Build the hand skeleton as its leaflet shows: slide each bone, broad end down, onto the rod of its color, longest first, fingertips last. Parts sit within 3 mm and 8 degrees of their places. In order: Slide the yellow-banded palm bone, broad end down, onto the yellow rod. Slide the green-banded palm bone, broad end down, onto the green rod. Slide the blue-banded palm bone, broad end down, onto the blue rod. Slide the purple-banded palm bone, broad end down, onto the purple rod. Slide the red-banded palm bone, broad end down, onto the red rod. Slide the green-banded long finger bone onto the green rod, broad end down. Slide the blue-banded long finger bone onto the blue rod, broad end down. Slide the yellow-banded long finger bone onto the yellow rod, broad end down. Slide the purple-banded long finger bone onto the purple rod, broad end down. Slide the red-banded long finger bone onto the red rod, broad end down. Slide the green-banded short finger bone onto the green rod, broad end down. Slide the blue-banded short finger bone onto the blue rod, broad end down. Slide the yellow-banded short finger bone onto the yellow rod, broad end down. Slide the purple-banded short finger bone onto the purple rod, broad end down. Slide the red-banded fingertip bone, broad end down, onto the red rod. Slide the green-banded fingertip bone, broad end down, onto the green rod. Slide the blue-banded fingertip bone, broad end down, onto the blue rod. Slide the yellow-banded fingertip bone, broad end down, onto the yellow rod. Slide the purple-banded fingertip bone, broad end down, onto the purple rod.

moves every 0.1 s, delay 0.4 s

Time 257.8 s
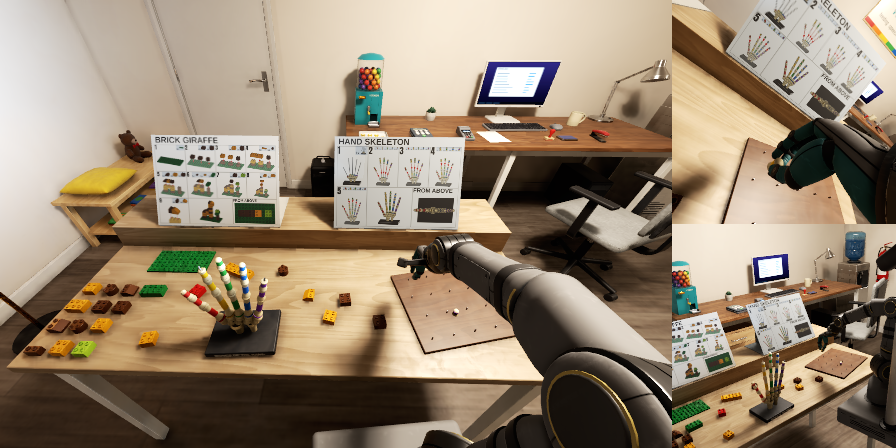C538 R547627362491600504523499597006t513530604i520549605m506549605e549552262

R435473492500496499500
R435473490500495498500
R435473488500495498500
R435473487500495498500
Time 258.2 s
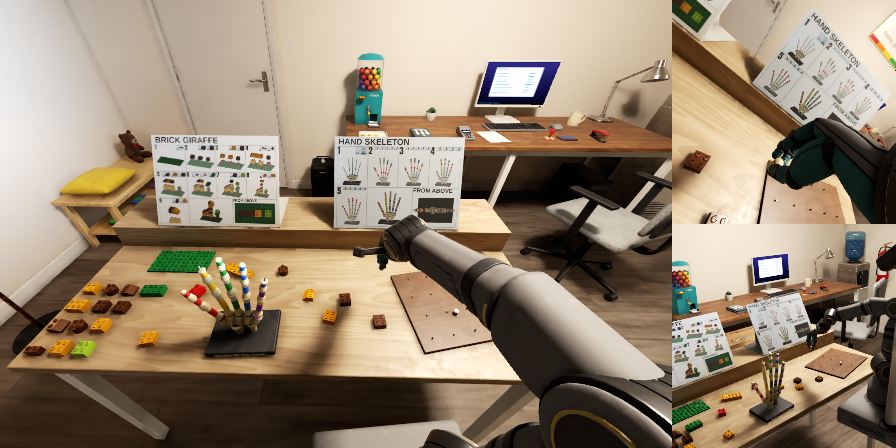C538 R527619361493600504518497598006t513530604i520549604m506549605e548552260

R436473486500496499500
R436473486500496499500
R437473486500496499500
R436473486500495498500
